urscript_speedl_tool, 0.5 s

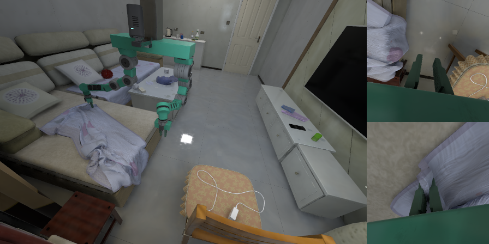R -960 898 1271, 0 100 0, 51 1 -86, 8. L -91 715 706, 0 100 -1, 97 0 -25, 26. Base. Camera 1334, 5 63 78, 100 -9 0

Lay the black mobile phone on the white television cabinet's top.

speedl(in_tool([-0.020, -0.061, -0.116, 0.28, -0.25, 0.00]), a=5) # right
rq_move(243) # right
speedl(in_tool([0.000, 0.000, 0.000, 0.00, 0.00, 0.00]), a=5) # left
rq_move(192) # left
set_base([0.000, 0.000, 0.000])
